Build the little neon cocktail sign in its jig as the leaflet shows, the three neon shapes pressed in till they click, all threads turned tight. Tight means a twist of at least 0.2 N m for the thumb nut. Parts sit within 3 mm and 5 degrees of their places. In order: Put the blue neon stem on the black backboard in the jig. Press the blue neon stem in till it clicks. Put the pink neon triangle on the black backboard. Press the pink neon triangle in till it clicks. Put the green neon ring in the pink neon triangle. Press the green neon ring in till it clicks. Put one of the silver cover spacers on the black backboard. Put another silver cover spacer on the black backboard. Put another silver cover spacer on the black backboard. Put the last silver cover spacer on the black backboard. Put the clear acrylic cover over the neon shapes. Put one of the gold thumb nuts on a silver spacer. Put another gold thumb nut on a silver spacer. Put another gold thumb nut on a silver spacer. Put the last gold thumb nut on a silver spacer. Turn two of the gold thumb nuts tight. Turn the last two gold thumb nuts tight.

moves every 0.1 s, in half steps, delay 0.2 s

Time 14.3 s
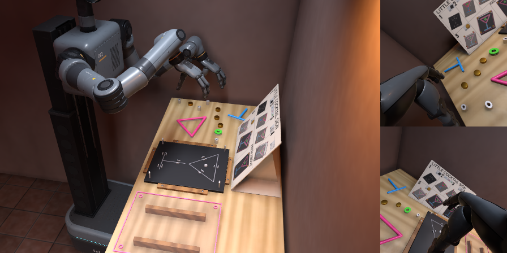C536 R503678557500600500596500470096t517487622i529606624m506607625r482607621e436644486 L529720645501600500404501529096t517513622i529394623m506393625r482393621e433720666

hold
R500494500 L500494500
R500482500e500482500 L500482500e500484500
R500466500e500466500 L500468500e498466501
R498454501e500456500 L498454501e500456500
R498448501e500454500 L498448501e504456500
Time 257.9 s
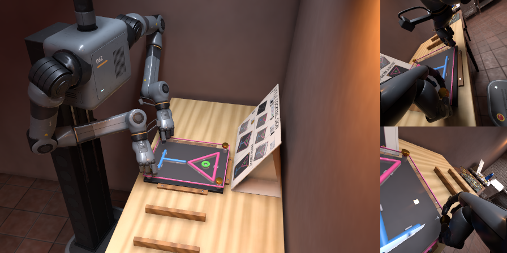C536 R460742502501600500529500404007t514530607i526564609m506545563r487542557e367694495 L472742556500600500468500595010t521473608i525437609m506455563r486457556e457647654

Rt506514494i498483490 Lt499483493i499516491
Rt502507497i499492496 Lt498492497i499508496
Rt499500500i500499500 Lt500501500i500501500
Rt499499500i500501500 Li500499500
Rt499498500i500502500 Lt500502500i500498500
Rt499498500i500502499 Lt499502500i500497500
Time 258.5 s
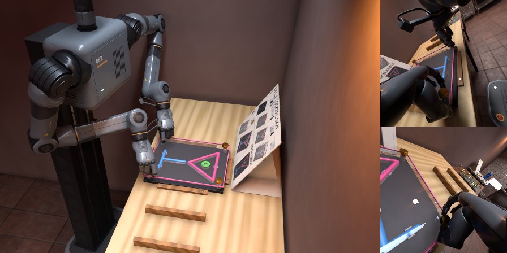C536 R459742502500600500528500404009t515529607i526565610m506545563r486543556e368694495 L472742556500600500468500595011t521474608i525437609m506455563r486457556e457647654

Rt499497500i500503499 Lt500504500i501496500
Rt499496500i500503499 Lt500504500i500496500
Rt500498500 Lt500502500
Rt501498500m500499503r500499503 L498500500i500498500
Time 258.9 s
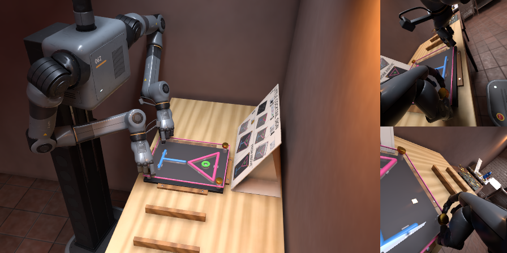C536 R458742501500600500527500404013t514526607i526569609m506545563r486543556e367694495 L472742556500600500469500595016t521477608i526433609m506455563r486457556e458647654

R500500500t502499500m500500506r500498506 Li500498500
R500500500500476500500t502499500m500500506r500498507
R500500498500438500500t502499500i500499500m500500506r500498506e471496417 Li500500501
R498500494500414500500m500500505r500499505 Lt500499500i500501500
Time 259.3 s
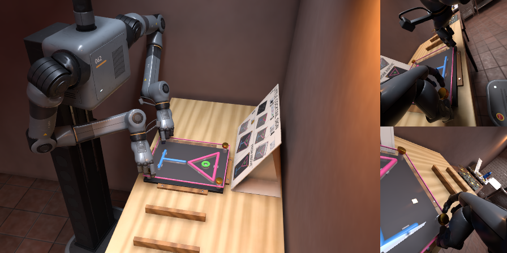C536 R458742502500600500529500404016t515524607i526570609m506544567r487541560e367694495 L472742556500600500469500595019t521478608i526430609m506455563r486457556e458647654

R498500492502406498500t501500500m500499505
R500500494502430498500t501505500i500495500 L500502498i500501500
R502498496500468500500t500505500m500500502
R502498500500502500500i500499500e502500496
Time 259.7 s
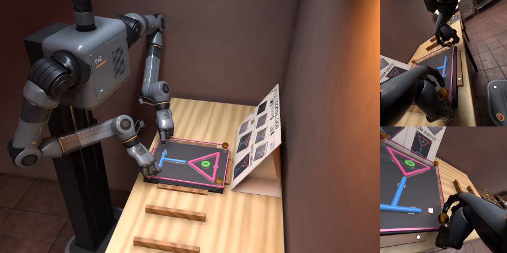C536 R458742500500600500578500438016t517524607i526569609m506544574r487540566e361692475 L472742556500600500469500595018t521477608i526431609m506455563r486457556e458647654

R500500504500524500500i500501499e505508524
R498500504500534500500t501501499i500495498
R498500502500538500500t502509496i499486494m500500497r500500498
R498500500500538500500t502516493i498480490r500500497
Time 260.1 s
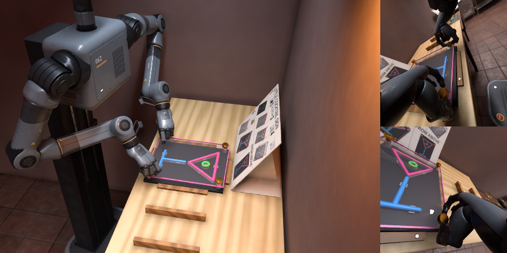C536 R458742500500600500573500432011t517528607i526567609m506544575r487540566e361691474 L472742556500600500469500595017t521477608i526432609m506455563r486457556e458647654

R498500502500538500500t502518492i498480489m500500497 Li500499501
R496498502500538500500t504519492i499480489m500500497r500500497
R496498502500538500500i498479489m500500497r500500497
R496500502500538502500i498479488m500500497
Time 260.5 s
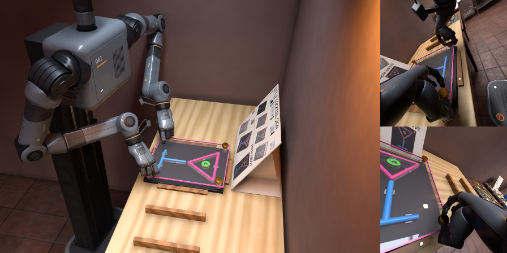C536 R458742501500600500555500416008t514530606i526565609m506544572r487540564e362693483 L472742556500600500469500595017t521477608i526432609m506455563r486457556e458647654

R494500502500538502500t508518491m500500497r500500497
R492502500500530502500
Rt510517491m500500497r500501497 Li500498501
R492500500
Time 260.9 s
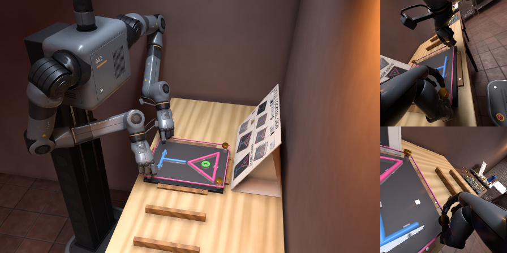C536 R459742501500600500531500405007t511531607i526565609m506544568r487540560e366694493 L472742556500600500469500595017t521477608i526432609m506455563r486457556e458647654

Rt511516492i499481488m500500497r500501498
Rt510515493i499482489r500501499
Rt505508497i499491496m500500499 Lt498502500i500495501m500501505r500501504
Rt499500500i500499500m500500502r500499501 Li501495500m500500506r500503506
Rt500499500i500501500m500500502r500499501 Lt497501500i500495500m500499507r500503507
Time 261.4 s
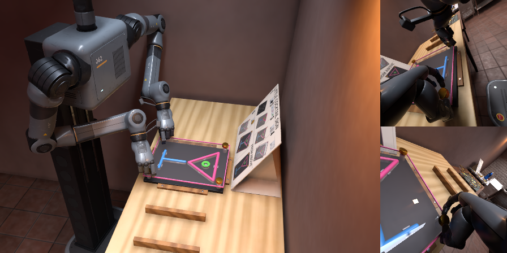C536 R459742501500600500529500404007t511531607i526565610m506544564r487541557e367694495 L472742556500600500469500595017t521477608i526432609m506455563r486457556e458647654

R494502500t499498500i500502500 Li500496500m500500506r500501506
R496502500500502500500t499497501i500502500 Lm500500505r500500504
Rt500496500i500503499 Lt499500500m500501504r500499503
Rt503494501i501504499m500500504r500500504 Lt499499499
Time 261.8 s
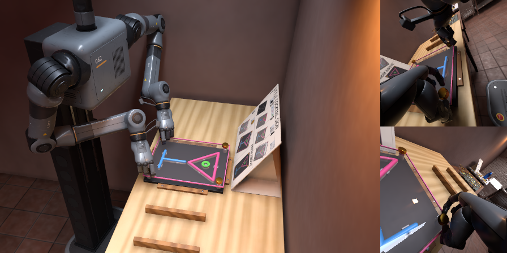C536 R458742501500600500528500404010t511529607i526568610m506544566r487541558e366694496 L472742556500600500469500595021t518478608i526427609m506456572r487460564e458647654

Rt505494501m500500506r500499506 Lt500496499i500503499m500501500r500499500
Rt505496500m500500506 L500500500t501494498i500506498m500500497r500500497
Ri500499500m500500505r500500505 Lt501491498i499509497
R500482498t502496500i500502500e502502494 L500484500t501495499i500506499m500500498r500500498
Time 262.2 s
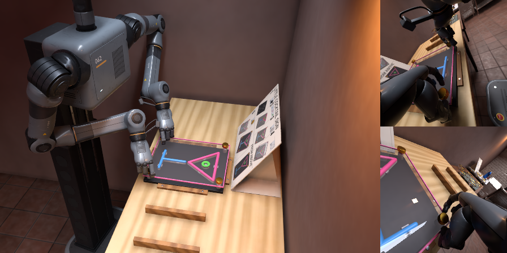C536 R458742501500600500527500404017t513524608i526571609m506544569r487540561e366694496 L472742556500600500469500595019t517477607i526427609m506457575r487459566e458647654

R500458498t501496500 L500458498t500501501i500499501m500500501r500500501
R510450498500492500500t501497500m500500501r500500501 L508448496500494500500t500508501i501493502m500500503r500500503
R524460495500480500500 L520458495502480500500t500510501i501492502e508474504
R536474493500470500500 L530474495500470500500
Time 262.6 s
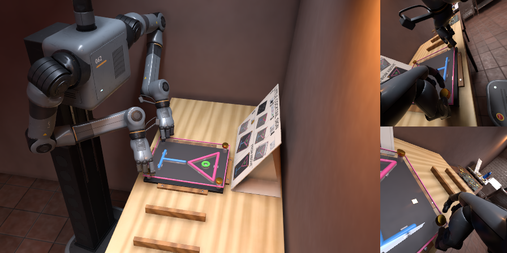C536 R458737501500600500528500404023t517519608i526573609m506544574r487540566e367694495 L472737556500600500468500595011t518473607i526433607m506457573r487459564e459642655

R544488492500466500500 L538488493500466500500t499503500
R546498492500464500500 L538498493500464500500
R546500490500462498500e528512449 L538500493500462500500
R546498490500462498500e530512441 L536500493500462500500
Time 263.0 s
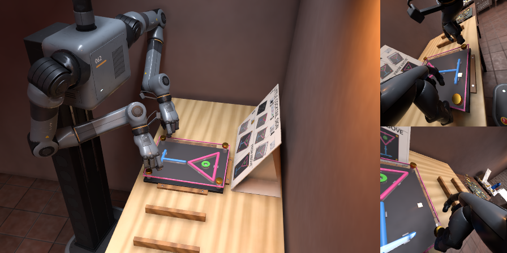C536 R465732500500600500546500411023t517519608i526574609m506544575r487540566e370696491 L477732555500600500451500587023t518481607i526426609m506456575r487459566e459642655

R544498490500462500500e530508449 L536500493502464500500
R544498490500464500500 L538500493502464498500
R546500492500464498500 L538500493502462498500
R546500492500462498500 L538500493500462500500
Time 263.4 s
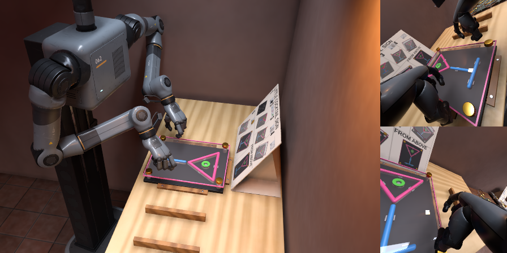C536 R474732498500600500569500427023t517519608i526574609m506544575r487540566e376698480 L485732553499600500429500570024t517481607i526426609m506456575r487459566e456650653

R544498490500462500500 L538498493500464500500
R546498490502464500500 L538498493502464498500
R546500490502464500500 L538500491502464498500
R546500492500462498500 L536500491500464500500e503548468
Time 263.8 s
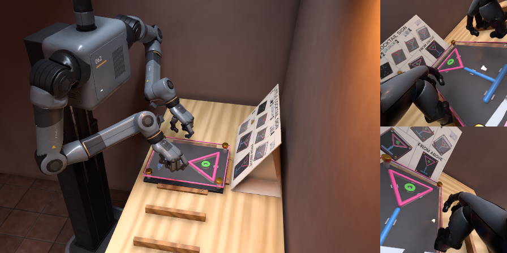C536 R484732496500600499586500449023t517519608i526574609m506544575r487540566e382698472 L494732552499600499412500548024t517481607i526426609m506456575r487459566e454661649

R544500492500462498500 L536498493500462500500
R544500490500464500500 L538498493502462500500
R544498490500464500500e542484452 L538500493502464498500
R546498490502462500500 L538500493500464498500
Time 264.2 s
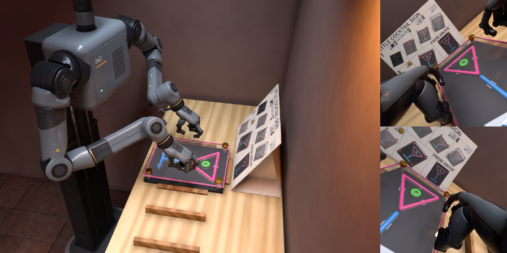C536 R494732494500600500597500475023t517519608i526574609m506544575r487540566e390697464 L502732550500600499402500522024t517481607i526426609m506456575r487459566e454671642

R546500490502462500500 L538498493500464500500
R544500492502464500500 L538498493502464500500
R544498492500464498500 L538500493502462500500
R546498490500462498500 L538500491500462500500e518532447
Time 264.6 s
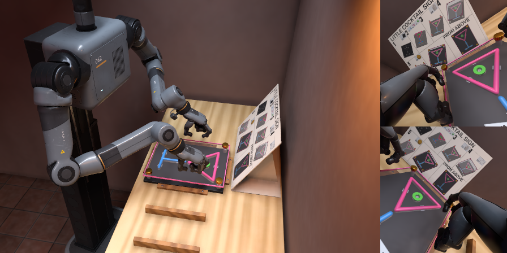C536 R504732492499600500600501503023t517519608i526574609m506544575r487540566e399694454 L510732549500600499400500494024t517481607i526426609m506456575r487459566e455681633

R546500490500462500500 L538500491500464500500
R546500490500464500500 L540498492502464498500
R544500490502464500500 L538498493502464500500
R544500490502464500500 L536498493500464500500
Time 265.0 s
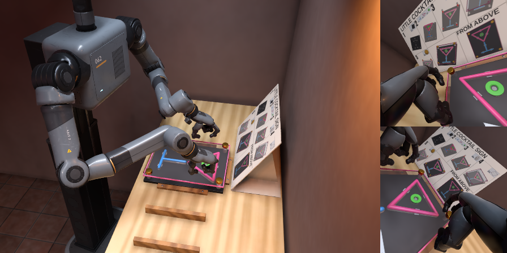C536 R514732490500600499595500530023t517519608i526574609m506544575r487540566e410688446 L518731547500600499406499467024t517481607i526426609m506456575r487459566e458688622

R544498490500464500500 L538498493500462500500
R540504492500468500500 L538500493502462500500
R534516493502474500500 L538500493502464500500
R520518495502482500500 L538498493500464498500e526502447
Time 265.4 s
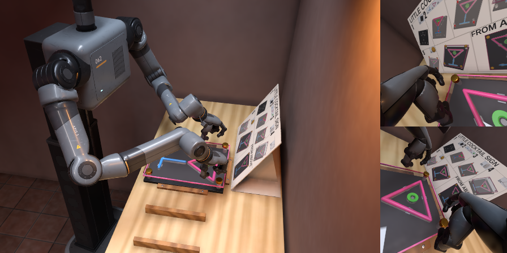C536 R524732488500600500584500555023t517519608i526574609m506544575r487540566e422681441 L526731545500600499418499442024t517481607i526426609m506456575r487459566e461693609

R508508500 L536498493500464498500e528500447
L532504495502466500500e524498451
L524516495500474500500
L516518495500484500500
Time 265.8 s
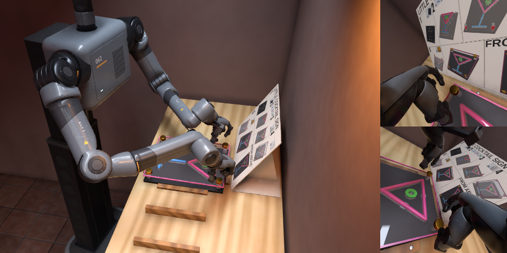C536 R529734487500600500575500566023t517519608i526574609m506544575r487540566e428678441 L535731544500600500437500422024t517481607i526426609m506456575r487459566e466694597

hold
hold
L500498502500500498500
hold
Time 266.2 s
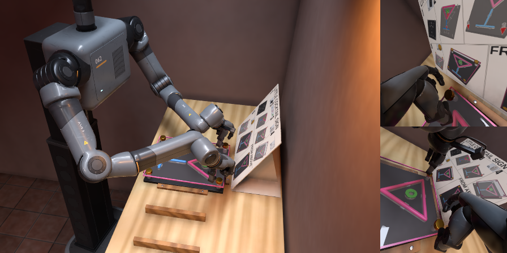C536 R529734487500600501576500565023t517519608i526574609m506544575r487540566e428678442 L538734543499600500448500414024t517481607i526426609m506456575r487459566e469693591

L500500500
hold
hold
R500498500e500508494 L500498500e502510500
Re500516492 Le504522500
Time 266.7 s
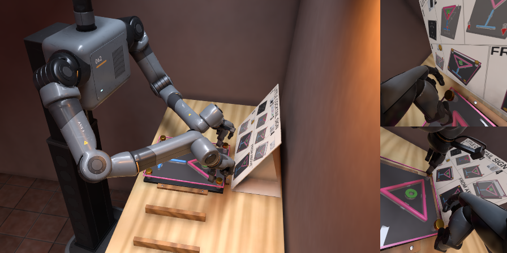C536 R529734487500600500576500565023t517519608i526574609m506544575r487540566e428678442 L539734543500600500448500414024t517481607i526426609m506456575r487459566e469693591

Re500522492 Le506528500
R500500500e502522492 Le498530492
Re502518494 L500500500e485532481
Le483524481
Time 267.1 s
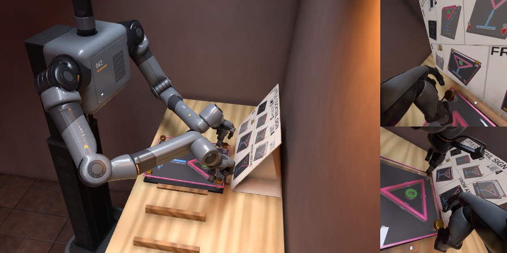C536 R529734487500600500576500565023t517519608i526574609m506544575r487540566e428681440 L539734543500600500448500414024t517481607i526426609m506456575r487459566e469697591

hold
L500500500
hold
hold
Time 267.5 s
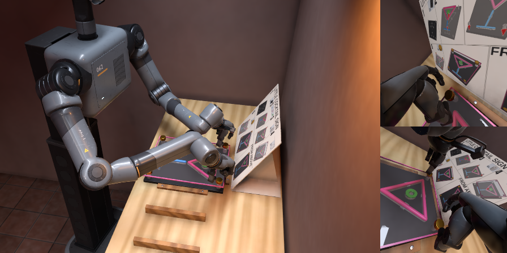C536 R529734487500600500576500565023t517519608i526574609m506544575r487540566e428684439 L538734543500600500448500414024t517481607i526426609m506456575r487459566e467702588

hold
R498516496 L502516500500504500500
R498532492 L504530500500508500500
R498536494 L502534500
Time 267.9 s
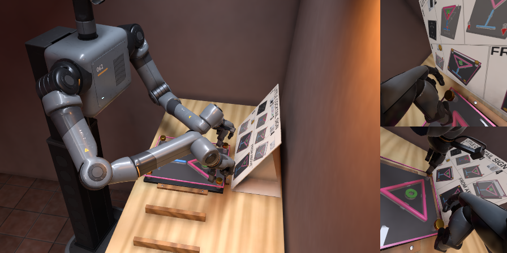C536 R529734487500600500576500565023t517519608i526574609m506544575r487540566e428684439 L539734543500600500448500414024t517481607i526426609m506456575r487459566e467702588

R500532498 L502528500
R500526500 L500524500
R498520500 L498520500
hold
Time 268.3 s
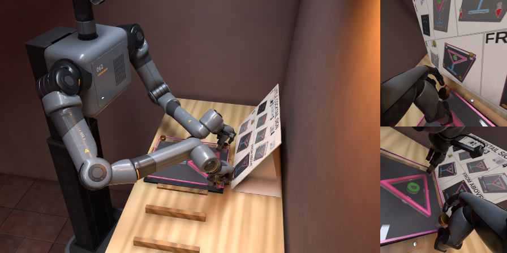C536 R528742486500600500576500565023t517519608i526574609m506544575r487540566e428685441 L539742543500600500445500416024t517481607i526426609m506456575r487459566e466702589

R498508500
L500506500
Lt501500501i500500501
R500506500i500501501
R500502500 L500500500
R500498500t501502501i500498501 L500496500t501498500i500502501
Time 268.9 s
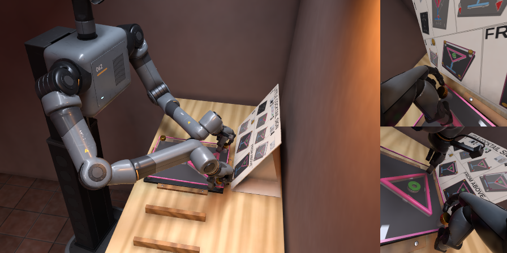C536 R528743486500600501576499565023t517519607i526573609m506544575r487540566e428686441 L539742543501600500446501416023t517481607i526426608m506456575r487459566e465702589

Rt501502500i500498500 Li500502500
Rt501508498i500492497m500500497r500500498 L498498500t500492498i499508497m500500497r500500498
Rt501513496i499488495r500500497 Lt500487497i499512495r500500497
R498500500498508500500t501514496i499488495m500500497r500500497 L498500500500508500500t499500501i500501501m500500501r500500501
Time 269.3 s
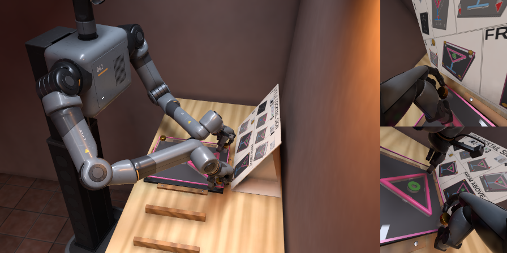C536 R528743486500600501576500565019t518521607i526571608m506544574r487540566e428686441 L539742543500600500445500416019t518478607i526429608m506456574r487459566e465702589

R498502500498546500500i499491497m500500497r500500497 L502502500500546500500t499501501
R498500500500586500500t500506499i499493498m500500497r500500497 L502502502498588500500t500503501i500501501m500500501r500500502e496488598
R496498500500608500500t501504500i500494499m500500497r500500497 L502500504498608500500t501494498i499509497m500500497r500500497
R498500500500614498500t501505499i499493498m500500497r500500497 L502500504498612500500t502488496i499515494r500500497
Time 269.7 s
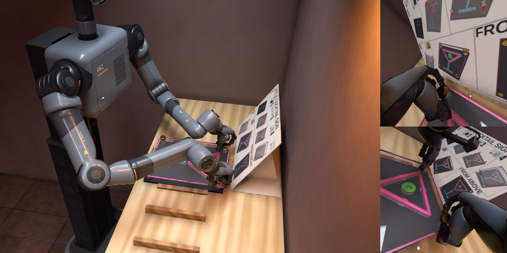C536 R528743486499600500592501538008t517530605i526566607m506544570r487540562e423691445 L539742543500600500421500438015t517475607i526432609m506456575r487459567e465701599

R498500500498614498500t502506498i499491496m500500497r500500497 L504500502498612500500m500500497r500500497e509444618
R496502500498614500500t502508497i499491496m500500497e523516569 L502500500498612500500t501489496i499511495m500500497r500500497
R496502500498614500500t502511496i499487495m500500497r500501498e557486532 L502500498498614500500i499511496m500500497
R498500498498612500500e573476531 L502500498498612500500t501489497m500500497r500500497
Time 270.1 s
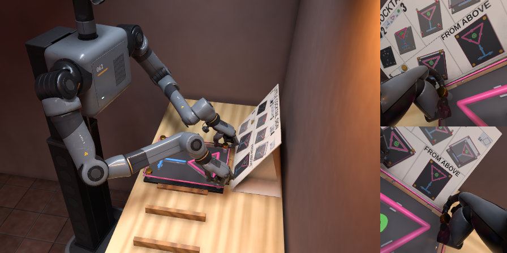C536 R527743487499600501590501457007t517530606i526565607m506544566r487540559e421700464 L540742543500600501401500516009t517472606i525437607m506456571r487459563e467691623

R498500498498606500500m500501498r500501499 L500500498498606502500m500500497r500500497
R498500498498600502500t502510497i499489496r500501499e559482582 L500500498498600502500t502491497i499510496
R496500500498570502500t501504498i499495498 L502500500496570500500t501496498i499505498m500500499r500499500
R494500498498532500500t500500499i500501500m500499501r500499500 L502500502498530500500t501500500i500500499m500500502r500500502
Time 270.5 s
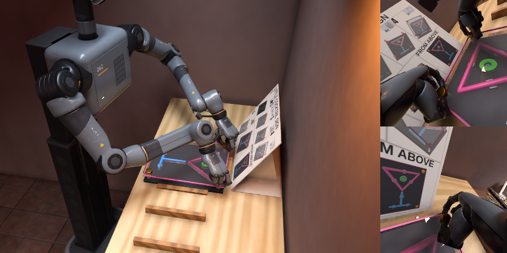C536 R528743487501600501542501409007t517530606i526564608m506544564r487541557e432697471 L540742543500600501435499576008t516472607i525437608m506456567r487459560e476676633

Rt500499500i500501500r500499501 Lt500501500i500499500
Rt500498501i500502500 Lt500502500i500499500
Rt500498500i500502499 Lt499503501i500499500
Rt500497500i500502499 Lt499504501i500498500
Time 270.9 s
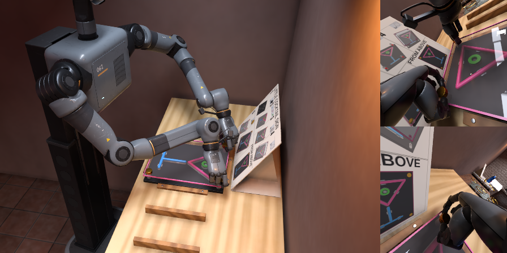C536 R527742487501600500520500402009t517529606i526567608m506544564r487541557e438695479 L540742543500600500453500588010t517473607i526435608m506456569r487459561e483666635

Lt500504500i500497500
Li500498500
R500500500500498500500t500498500i500500501m500500505r500499504 Lt500502499
R502500500500472500500i500500501m500500506r500499506 L500500498500474500500
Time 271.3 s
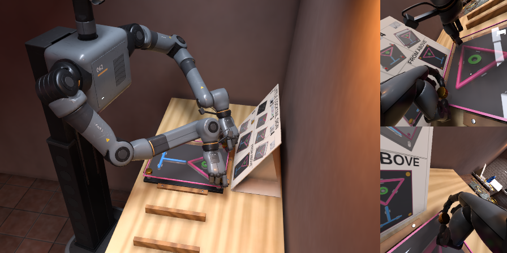C536 R527743487500600500520500402013t517526607i526569607m506544565r487541558e437695479 L541742543500600500453500588016t516477607i526433608m506456569r487459561e483666635

R502500500500436500500t501498501i500501501m500500506 L500500498500436500500t500499500
R500500496500410500500m500500506r500500505e456506406 L498500498500410500500i500499500m500500501r500500501
R498500496502396500500 L498500500502394498500
R498502496502390500500t500499500e458482390 L498500500502388498500
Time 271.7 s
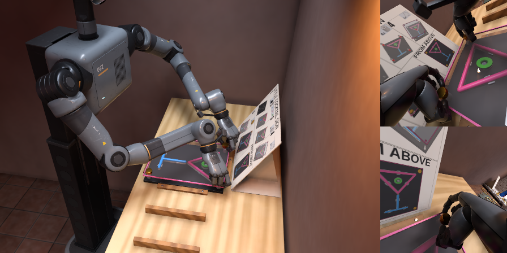C536 R528743487500600500549500413016t517524607i526569609m506544571r487540563e434697473 L541742543499600500429499571016t516477607i526433608m506456569r487459561e478672634

R500502496502388500500r500500501 L498500500502386498500m500500502r500500502
R502500498502388500500 L498498500502386498500
R502502498502388500500e500436408 L498498500502386498500i500499501m500500502r500500502e492556388
R502502498502390500500t500504500i500496500 L496498498504390500500t501496501i500503501m500500504r500500504
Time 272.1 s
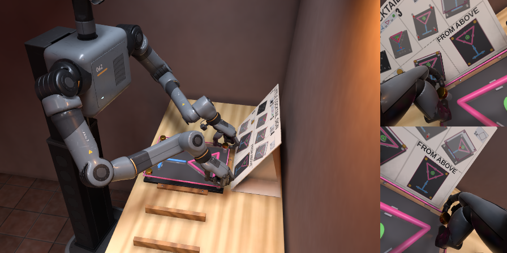C536 R527743486500600499597500476017t517523607i526569608m506543574r487540566e425693451 L540742543499600499400499497016t517476607i526432608m506456571r487459563e466692621

R502502496502398500500 L496498496504398500500i500504501
R504502498502410502500i500496501 L498500496504410500500i500504500
R502502496502442502500t500503501i500502501 L498500498502440500500t500497500i500501500
R500502498502482500500 L498500500502480500500t500499500i500499500
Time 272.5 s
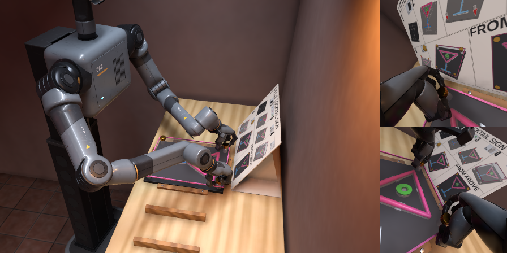C536 R528743486500600499586500551012t518526607i526567608m506543574r487540566e429678434 L539742543500600499431499428012t517473608i526434609m506457575r487459567e465702598

R496502500502528502500t500502500 L498498502502526500500t501498498i500504498m500500499r500500499e503496534
R496502502502564502500t500499500i500499500 L500500502500564500500t501493497i499510496m500500497r500500497
R498502502500586500500t500503498i499493498m500500498r500501499 L502500502498586500500t501489495i499514493
R500502500498602500500t501508496i499488495m500500497r500500497 L504500502498600500500i499512494m500500497r500500497e498470610
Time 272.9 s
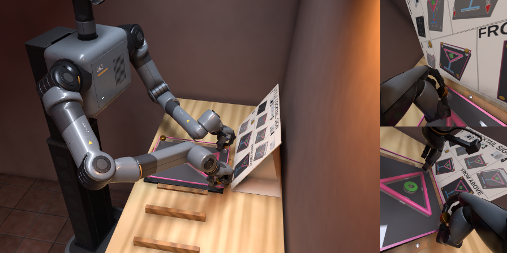C536 R528742486499600500588500547010t517529607i526568609m506543574r487540566e430676433 L539742543500600500427500431009t518472607i526435608m506456574r487459566e465702597

R500500498498612500500t501511495i499487494m500500497 L504500500500610500500t501488496i499512495m500500497r500500497
R500500498498614498500i499489495m500500497r500500497 L502500502498612500500m500500497r500500497
R500498498498616498500t502510497i499488496m500500497r500500497 L504500502498612500500t502489496i499510496m500500497r500500497e522428603
R500498496498616500500m500500497r500500497e536530601 L506500502498612500500t502490496i499509496m500500497r500500497
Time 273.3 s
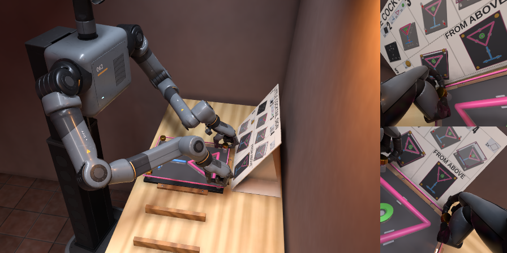C536 R528743487499600501596501472006t517531606i526565608m506544571r487540563e426692449 L540742543500600501400500502008t517472607i525438608m506456570r487459562e466693619

R500498496498612500500i499488495m500500497r500500497 L506500500498610502500t501491497i499508497m500500497
R500498498498604500500t502509496i499489494m500500497r500500497 L506502500496602502500t501492497i500507497m500500497r500499497
R498500498498594500500t501507497i499492496 L506500500496592502500t501494498i500505498
R498498498498562500500t501503499i500497499m500500501r500500501 L508500500498558500500t500498499i500502499m500500501r500500501
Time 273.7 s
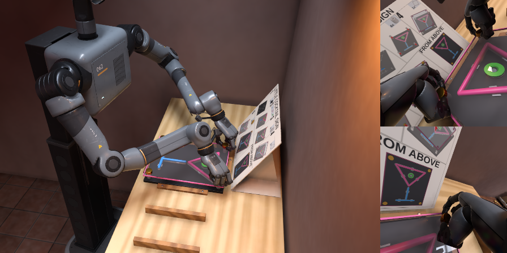C536 R528743488500600501547501412006t517531607i526564609m506544567r487540559e434696470 L540742542500600501432499573008t517472607i525438608m506456566r487459559e477674634

R496498498498522500500t500499500i500501500 L506500500498518500500t500501500i500501500
R496498496500472500500i500501500e485506467 L502500500500470500500t499501500i500499500
R496500494500432500500t500498500i500501499 L502502500500430500500t499502500i500499500
R496500494500408500500t499498501i500502500 L500500500500406500500t499502500i500498500
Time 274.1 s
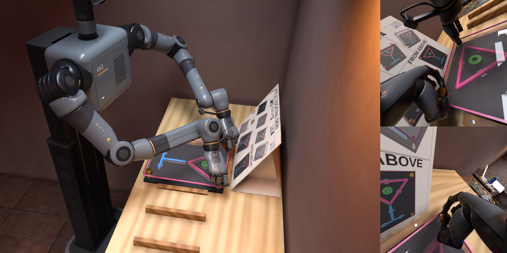C536 R528743487500600500531500405009t517529607i526566609m506544568r487540560e437695475 L541742542500600500445500584010t518473607i525436608m506456567r487459560e481669635

R498502496500396500500t500497500i501503500e450496398 L500500500500394500500t499504501i500497500
R502502498502390500500t500497500i500503500 L500500500502386498500t500504500i500497500
R502502498502388500500i500502500 L500500502502386498500t500502500e466582411
R502502498502386500500e482450403 L498500500502386498500
